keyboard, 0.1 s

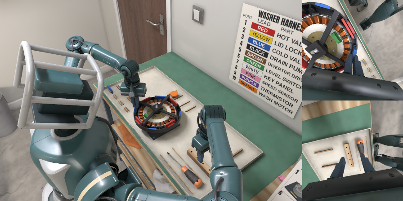R 146 721 487, -1 100 1, -83 0 -56, 46. L -129 759 813, 0 100 0, -98 0 19, 5. Base. Camera 878, -5 67 74, 100 7 0

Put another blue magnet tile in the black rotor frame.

L> f2 x5
